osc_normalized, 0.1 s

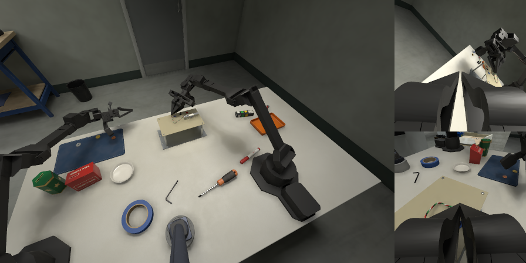R 493 -124 127, -43 72 -55, 84 54 4, 0. L 609 79 112, 11 -96 -24, -72 -25 65, 3. Camera -88 -29 664, 60 -24 -77, -37 -93 0

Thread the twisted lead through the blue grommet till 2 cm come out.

[0.000, -0.002, -0.002, 0.003, -0.005, 0.002, 1.00, 0.000, 0.000, 0.000, 0.000, 0.000, 0.000, 0.90]
